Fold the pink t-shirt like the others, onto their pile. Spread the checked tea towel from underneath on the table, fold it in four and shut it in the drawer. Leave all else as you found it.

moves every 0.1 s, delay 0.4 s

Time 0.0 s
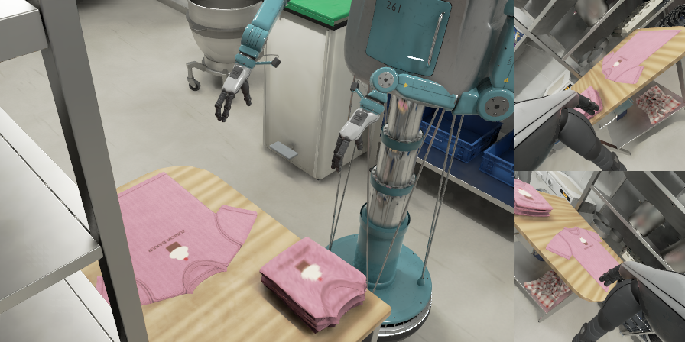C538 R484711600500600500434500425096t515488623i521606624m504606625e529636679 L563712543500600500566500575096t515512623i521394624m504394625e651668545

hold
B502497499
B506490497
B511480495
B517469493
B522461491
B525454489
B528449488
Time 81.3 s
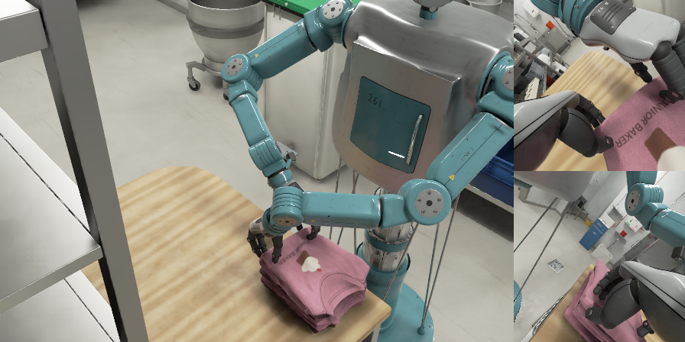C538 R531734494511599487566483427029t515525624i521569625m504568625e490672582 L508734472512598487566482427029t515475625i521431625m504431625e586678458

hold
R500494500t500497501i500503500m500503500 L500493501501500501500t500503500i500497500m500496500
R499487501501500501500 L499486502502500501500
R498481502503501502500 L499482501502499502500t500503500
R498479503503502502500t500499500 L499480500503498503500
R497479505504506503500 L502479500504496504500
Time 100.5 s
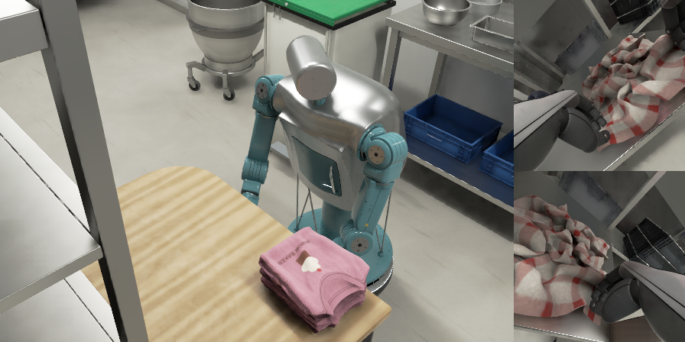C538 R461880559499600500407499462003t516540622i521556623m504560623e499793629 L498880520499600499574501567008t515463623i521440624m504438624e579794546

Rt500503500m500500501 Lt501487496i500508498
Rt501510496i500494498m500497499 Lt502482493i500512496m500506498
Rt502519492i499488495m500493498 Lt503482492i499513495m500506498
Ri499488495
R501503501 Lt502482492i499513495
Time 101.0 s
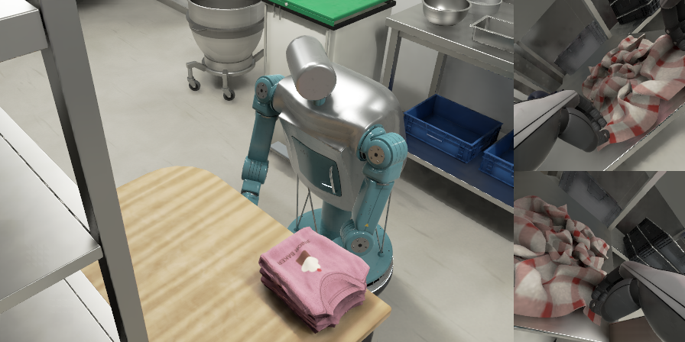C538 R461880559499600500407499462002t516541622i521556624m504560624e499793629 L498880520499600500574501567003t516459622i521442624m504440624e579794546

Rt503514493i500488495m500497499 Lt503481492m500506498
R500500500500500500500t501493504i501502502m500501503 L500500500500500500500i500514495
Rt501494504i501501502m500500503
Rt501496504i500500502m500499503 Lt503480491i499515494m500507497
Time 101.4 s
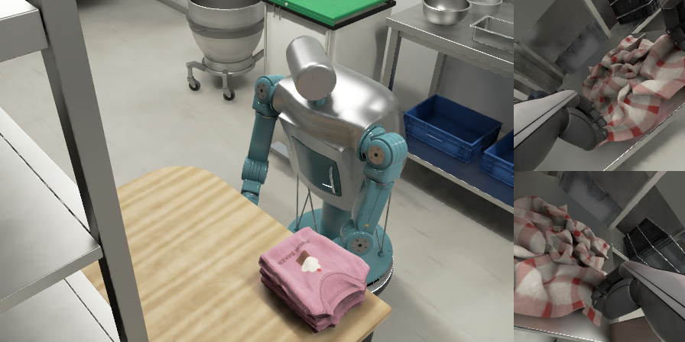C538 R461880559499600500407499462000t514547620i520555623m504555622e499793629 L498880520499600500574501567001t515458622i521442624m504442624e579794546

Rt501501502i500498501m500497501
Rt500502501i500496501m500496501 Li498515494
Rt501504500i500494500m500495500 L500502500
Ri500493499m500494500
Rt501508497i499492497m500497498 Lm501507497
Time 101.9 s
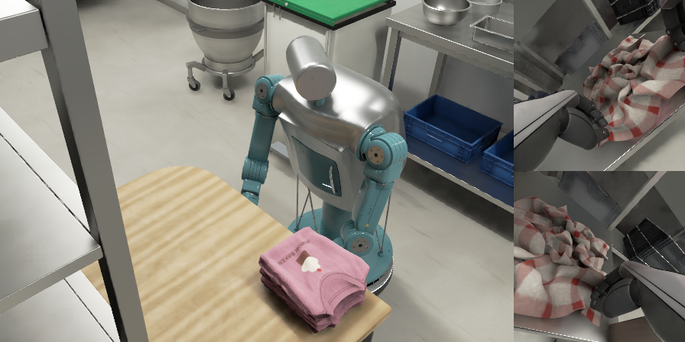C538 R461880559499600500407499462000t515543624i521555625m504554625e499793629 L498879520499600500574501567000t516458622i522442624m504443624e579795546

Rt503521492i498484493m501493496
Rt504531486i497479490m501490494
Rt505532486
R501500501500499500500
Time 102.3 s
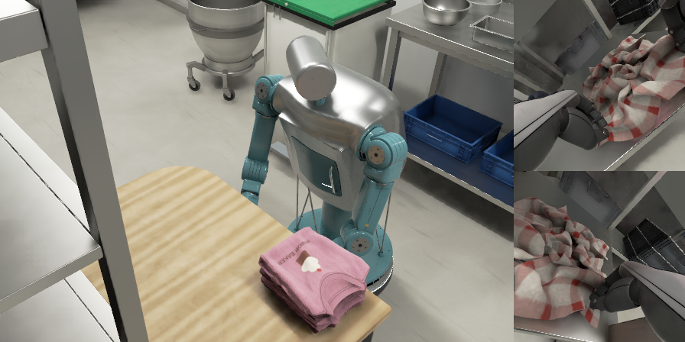C538 R461879559499600500407499462000t514543625i521553626m504549626e499793629 L498879520499600500574501567000t515458622i521442624m504443624e579794546

R501498501500498500500
R501496500500497501500
R502495500500497501500t504521491i497485493m502495497
R503494500499496501500t503499499i499501499m501510502
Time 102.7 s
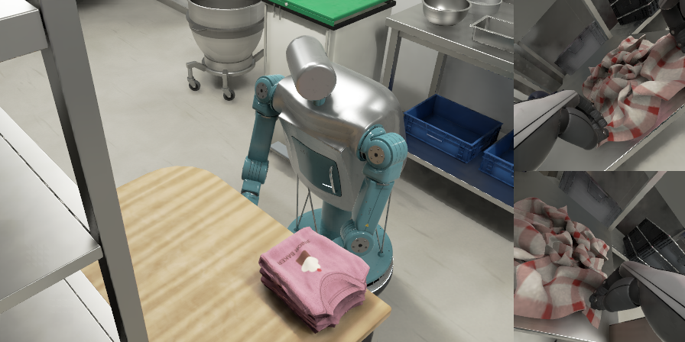C538 R461880559499600500407499462000t513546624i522549625m502547624e499793629 L498879520499600500574501567000t515458622i521442624m504443624e579794546

R503495500499496501500t502475502i500522502m500525503
R502496500500497501500t502470502i501524500m501526501
R501498501500498500500t502476501m500517500 Li499516494
Rt500484499i499512499m501510499
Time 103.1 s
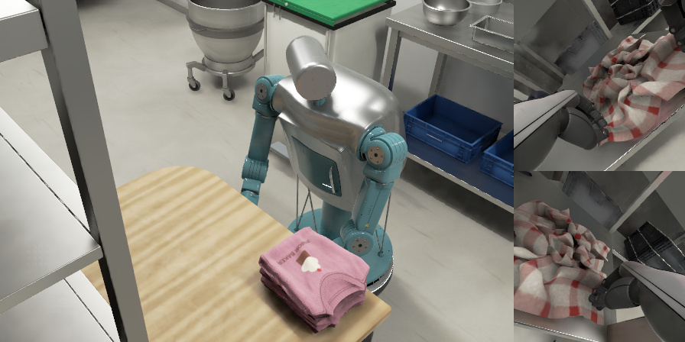C538 R462878559498600500409498459000t513548624i522549625m502547625e499794632 L498879520499600500574501567000t515458622i521442624m504443624e579795546

Ri499505499m501505499
Lt503479491
Lt503478490
hold
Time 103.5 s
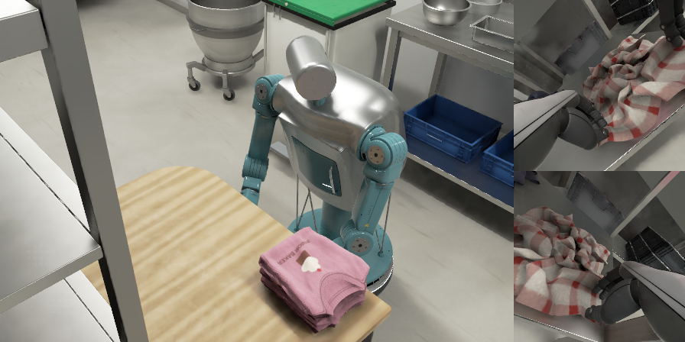C538 R463876559497600499411497455033t515524626i522572626m503572626e499795635 L498879520499600500574501567000t515458622i521443624m504443624e579794546

Lm500507497
hold
hold
hold
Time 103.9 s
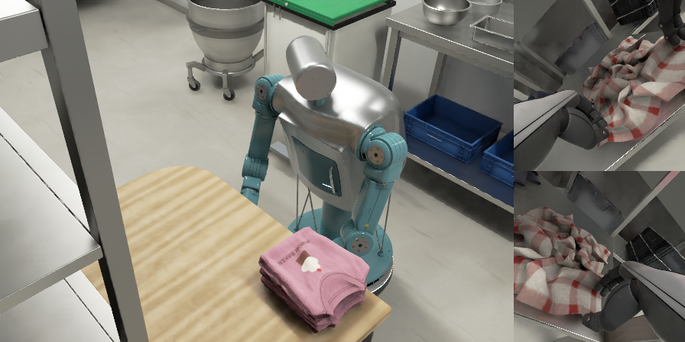C538 R463876559498600499411497454046t515517625i521577625m504577625e499795635 L498879520499600500574501567000t515458623i520443625m504443624e579794546

R496501498500500501500
R493501496
R491501496
R491501496
hold
R498501499
hold
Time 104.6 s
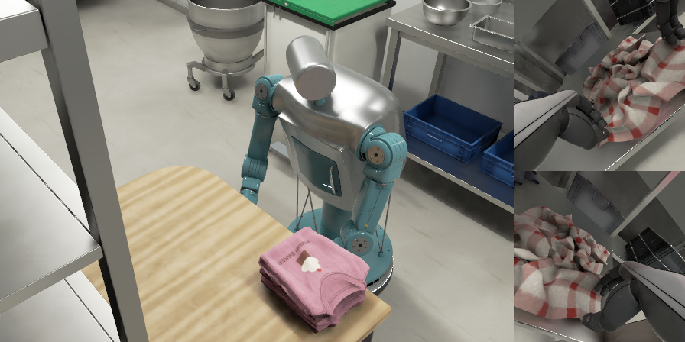C538 R461876558497600499411496454046t515516625i521577625m504577625e498794633 L498879520499600500574501567000t515458623i520443625m504443624e579794546

hold
hold
R500501501
R500503501
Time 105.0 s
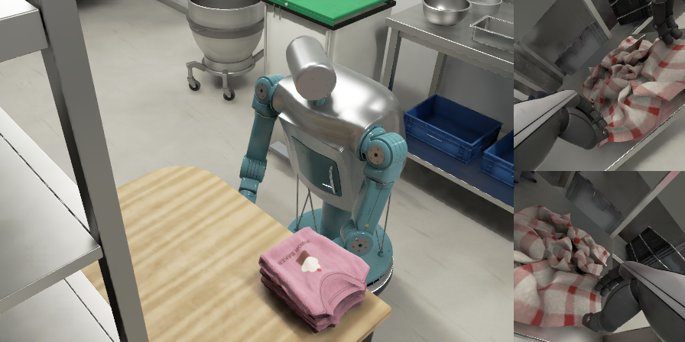C538 R459877557497600499411497454046t515516625i521577625m504577625e497793631 L498879520499600500574501567000t515458623i520443625m504443624e579794546

R500505500
R500505499
R500504500
R500504501
R500505500
R500505500
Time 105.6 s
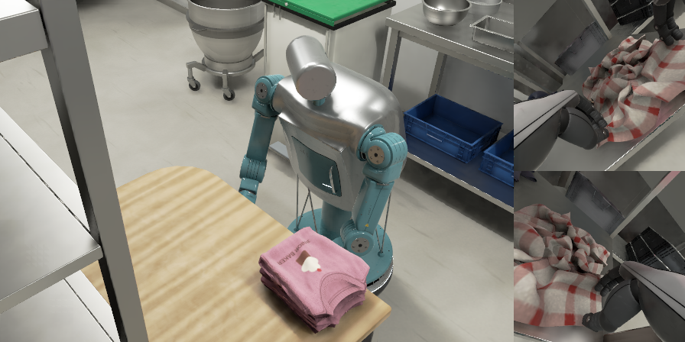C538 R459878558497600499411497454046t515516625i521577625m504577625e497793631 L498879520499600500574501567000t515458623i520443625m504443624e579794546

R500500500t501501500 L500500500
Lm501507497
Li500516493
Rt501501500
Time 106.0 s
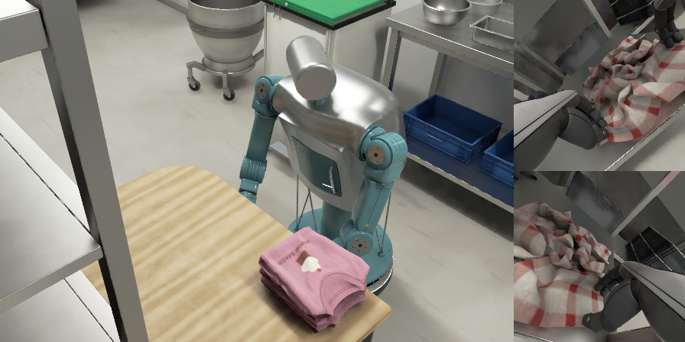C538 R459879557497600498411496454046t514516625i521577625m504577625e497793629 L498879520499600500574501567000t515458623i520443625m504443624e579794546

hold
hold
hold
R501502501
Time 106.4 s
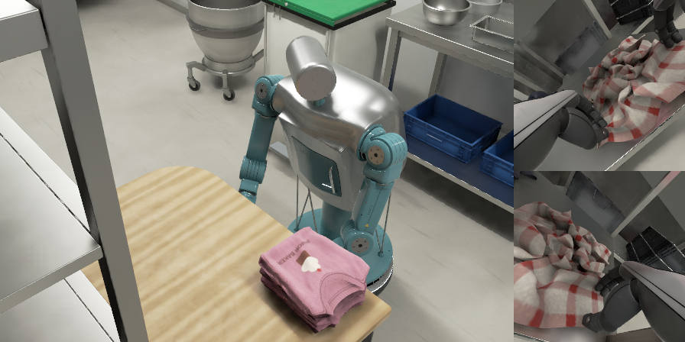C538 R459879557497600499411497454046t515516625i521577625m504577625e497793629 L498879520499600500574501567000t515458623i521443625m504444625e579795546

R501504500
R500505500
hold
R500504502t502501500
R500503502
Rt503501500
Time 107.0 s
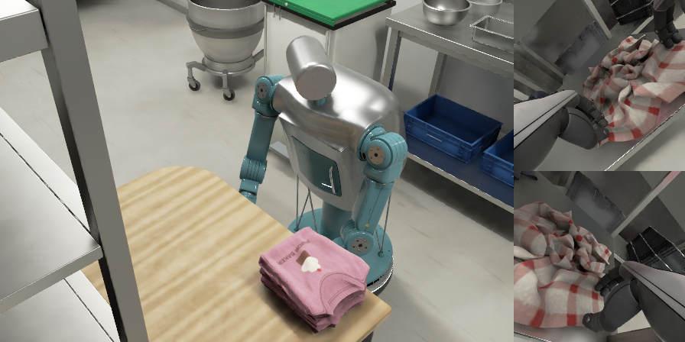C538 R459879557497600498411497454045t514517624i521577625m504577625e497793629 L498879520499600500574501567000t516458623i522443625m504444625e579794546

Rt502503500i500498500m500498500
Rt502506500i500497500
Rt502512498i500493499m500496499
Rt502516498i500490499m500495499
Rt502516497i500490498m500494499
Rm500495499
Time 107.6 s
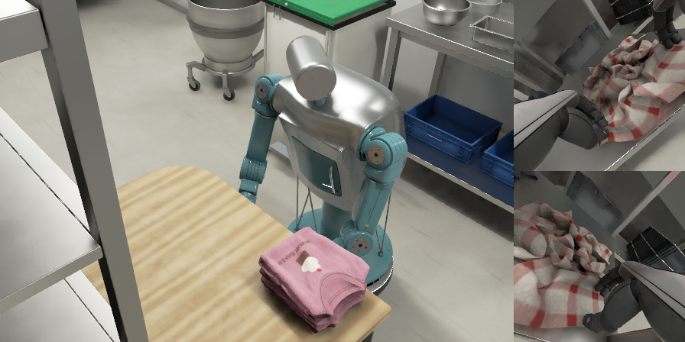C538 R459879557497600499411497454045t514517624i521576625m504576625e497793629 L498879520499600500574501567000t516458623i522443625m504444625e579794546

Rt500504500i500496500m500496500 L500501500
R500503501t499498501i500499500
Rt499495502i500501501
R501504501i500501501
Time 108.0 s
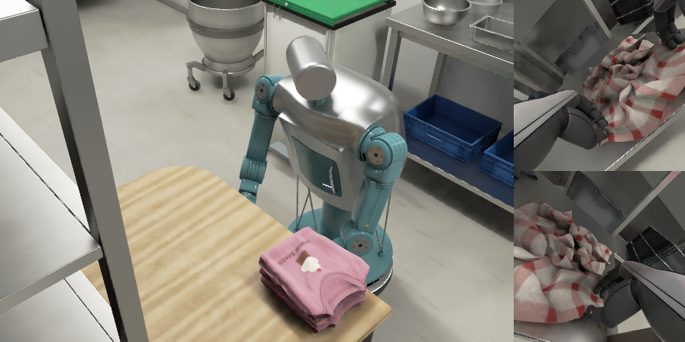C538 R459880557497600498411497454022t516532622i521567624m504570624e497793629 L498879520499600500574501567000t516458623i522443625m504444625e579795546

Rt499495501
Rt499495502i500502501m500500501
Rt499495502
Rt499494502i500503501m500501501
Rt500492501i500505501m500502500
R501504502t500490501i500506501m500504500
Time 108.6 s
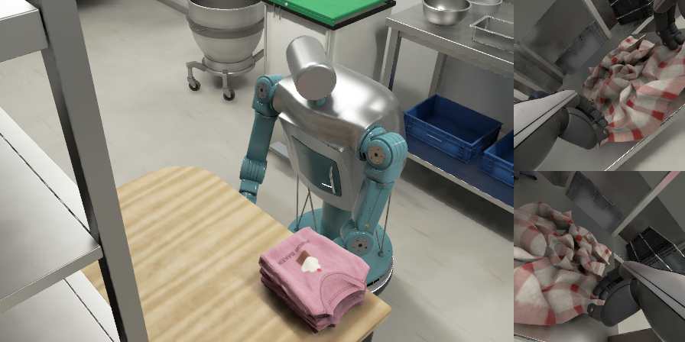C538 R459880557496600498411496454018t516533622i521564624m504567624e497792629 L498879520499600500574501567000t516458623i522443625m504444625e579794546

Rt500490501
R500504503t500490502i500505501
Rt500493502i501503501m500499501
R500504503t500499501i501500500m500499500
Rt500505499i500496499m500498499
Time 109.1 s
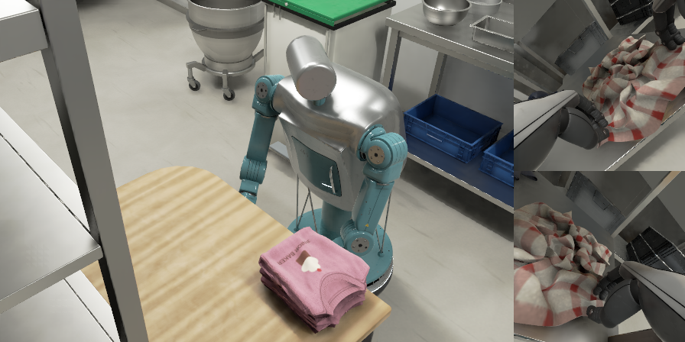C538 R459880557497600498411496454025t515529623i521567625m504569625e497793629 L498879520499600500574501567000t516458623i522443625m504444625e579794546

Rt500507499i500494499m500498499
R500503502t500507498m500498499
R500503502t501511497i500493498m500496499
Rt501515495i499490497m500494498
R500503502t502516495i499489497m500494499
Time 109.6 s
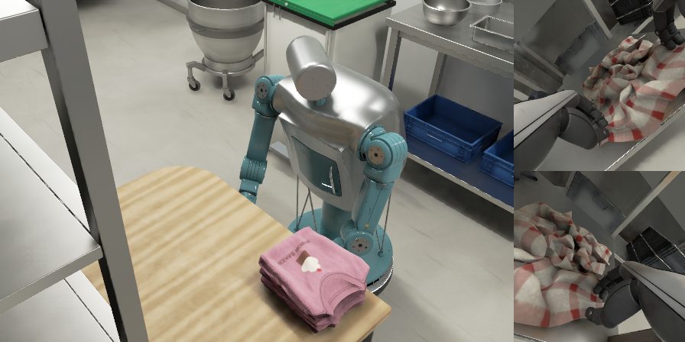C538 R459880557497600498411496454026t515528624i521568625m504569625e497793629 L498879520499600500574501567000t516458623i522443625m504444625e579794546

R500503501i499491498m500495499
R500503500t501505499i500495499
R500504501t500502500i500496499m500499500
Rt500499501i500498500m500500501
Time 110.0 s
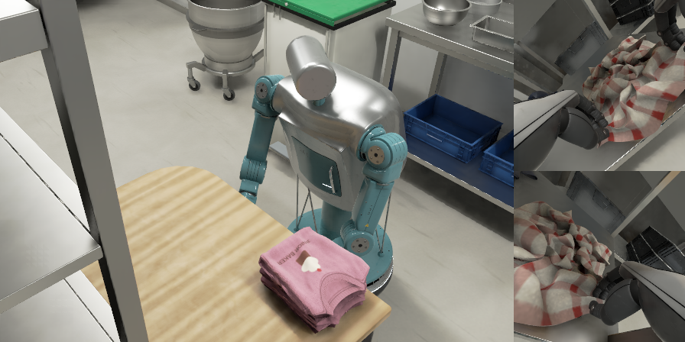C538 R459880557497600498411496454006t516541620i521559623m504564623e497793629 L498879520499600500574501567000t516458623i522443625m504444625e579795546

Rt500497502i500500501m500501502
hold
Rt500499502i500499501m500500501
R501503502t500502500i500497500m500499500
Rt501505499i500495499m500498500
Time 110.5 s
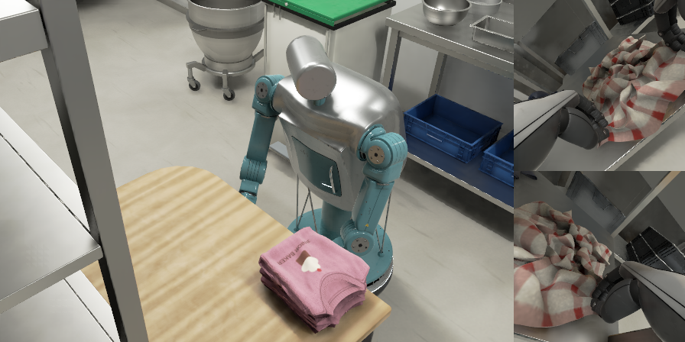C538 R459880557496600498411496454001t516543620i520558623m504561623e497792628 L498879520499600500574501567000t516458623i522443625m504444625e579794546

Rt502514494i500489496m500494498
R500504501t502516493i500488495m500493498
Rt502515493i500489495
hold
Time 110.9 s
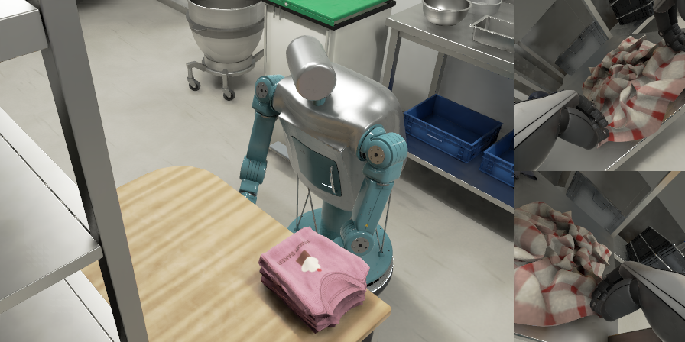C538 R459880557496600498411496454000t516543622i520556624m504560624e497793629 L498879520499600500574501567000t516458623i522443625m504444625e579794546

Ri499489496m500495498
Rt502515493
Ri498488496
Rm501495498
Rt503516493
Ri499487495
Rm500494498
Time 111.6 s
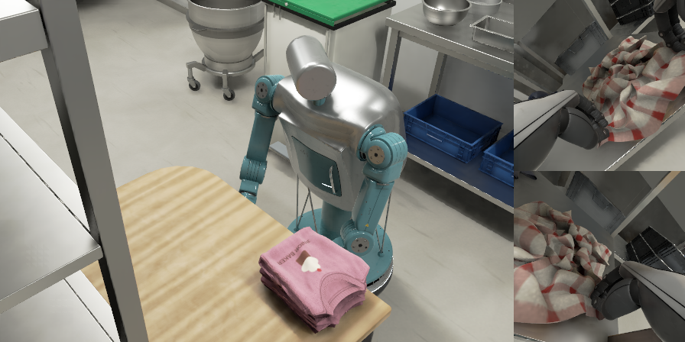C538 R458880557496600498411496454000t515546621i521553623m504555623e497792628 L498879520499600500574501567000t516458623i522443625m504444625e579794546

Rt503517492i499487494
Ri499487494
R501502503 L500499500
R502499504 L501496500
R502495504i500486494 L502493500
R502492502500499499500 L502491501
R502490501t503518492 L502491501
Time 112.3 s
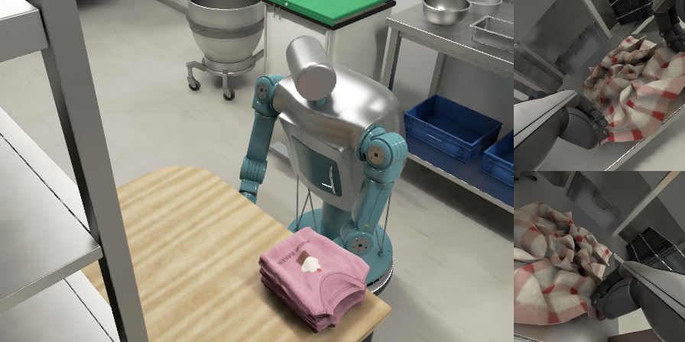C538 R459880557497600498411496454000t515546621i520553624m504555624e497792628 L498879520499600500574501567000t516458623i522443625m504444625e579794546

R503489502501499499500m501494497 L502491501
R504489502501499499500 L502490500
R503488502t503518491i499485493m501493497 L502489500
R503489502501499499500 L502490501
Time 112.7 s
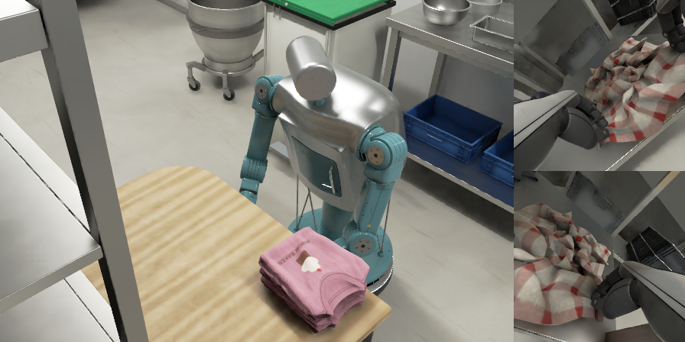C538 R460878558497600498411497454000t515546621i520553624m504555624e498794632 L499876520499600500574501567000t516458623i522443625m504444625e582795545

R503489502501498499500 L502491501
R503490501 L502491501
R503491502500499499500 L502491500
R503492502 L502493500
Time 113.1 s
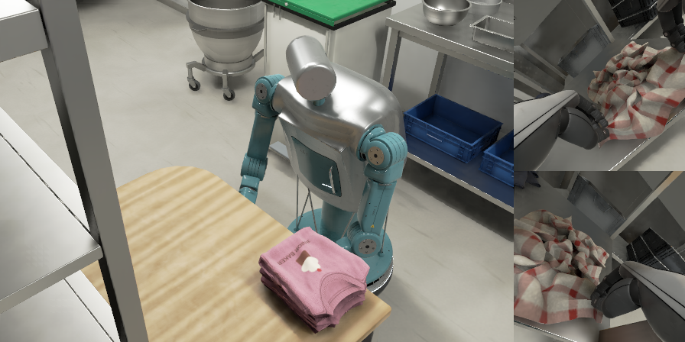C538 R461873559498600499412498453000t515547622i521554624m504555624e498795636 L500872520499600500574501567000t516458623i522443625m504444625e585795545

R502493502 L502494500501500499500
hold
R500499500
R500500500
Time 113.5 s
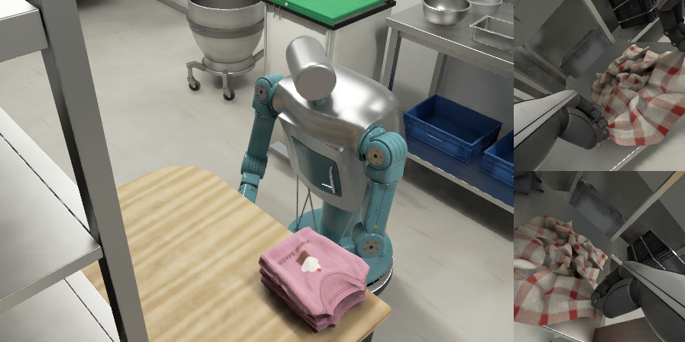C538 R462868560500600500413500451000t515546622i520554624m504555624e498795639 L501868521499600500574501567000t516458623i522443625m504444625e588795544

hold
hold
R502496502500499500500 L502496502
R505492505500498500500 L505492504499500501500
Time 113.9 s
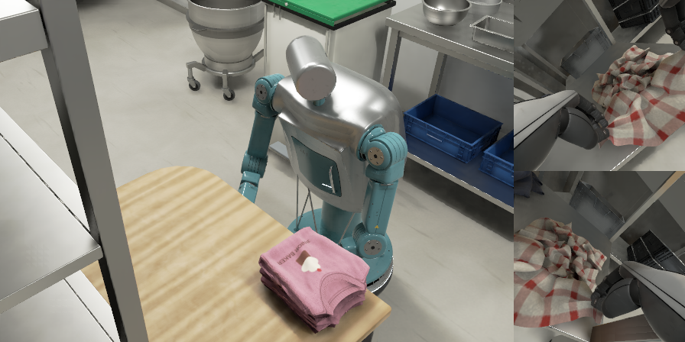C538 R463867560500600500413500451000t515546622i520554624m504555624e498795641 L501867521500600500574500567000t516458623i522443625m504444625e589795544

R507490507 L507490506
R507489507500499501500 L508489507499500501500
R508487507499498501500 L509487506
R509487509499498501500 L510487507499500501500
R509486510500498501500 L510486508
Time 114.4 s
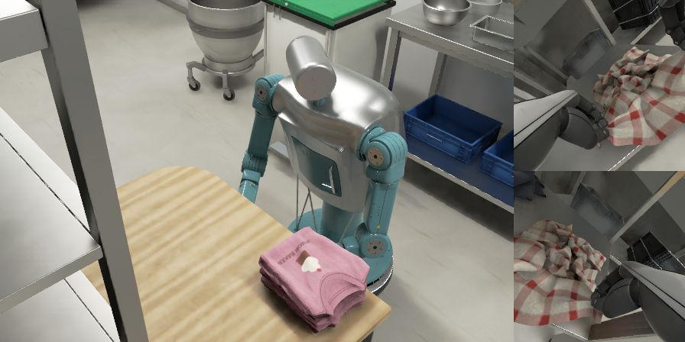C538 R464864561500600500414500449000t515546622i520554624m504555624e498796643 L503864522499600500574501567000t516458623i522443625m504444625e591796544

R510486510500498501500e500500516 L510486509499500501500e515499500
R511486511499498501500 L511486509
R511485511499498501500 L512485510499501501500
R512485511500498501500 L512485510499501501500
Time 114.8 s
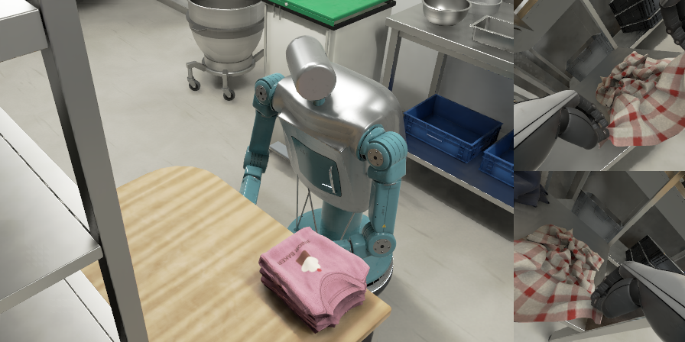C538 R468859565499600499415498447000t515546622i520554624m504555624e500796649 L506859525498600498574503567000t516458623i522443625m504444625e597796546

R512485511500498502500 L512486511499500501500
R512486512499498502500 L512486510499500501500
R512486512499498502500 L513486511498500502500
R511486513499499502500 L512486511
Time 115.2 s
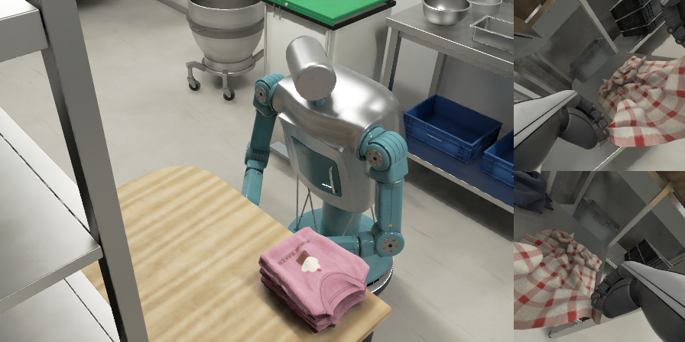C538 R472852569497600497417496445000t515546622i520554624m504555624e501796656 L511852529496600497575505566000t516458623i522443625m504444625e603796546

R512487513499499501500 L512487511499500501500
R512487512499499501500 L512487510498500501500
R512488512499499502500 L512488511498500502500
R512489511499499502500e502496515 L512489510
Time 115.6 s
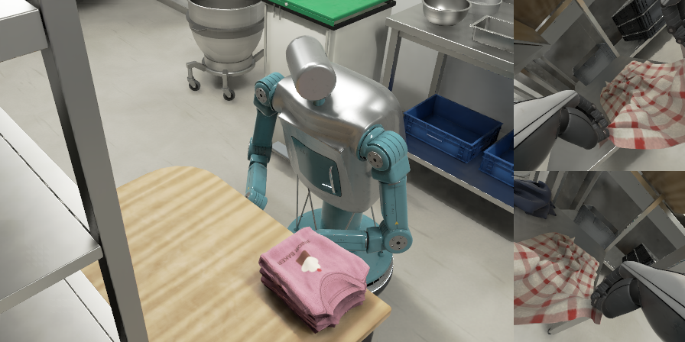C538 R477846574494600496419493442000t515546622i520554624m504555624e503796663 L516846533494600495574508566000t516458623i522443625m504444625e610795549

R511490511499499501500e501496514 L511490509499500501500
R510490510499499501500 L510491509499500501500
R510491510499499501500 L510491509499500501500
R508492509499499502500 L509492508499500501500
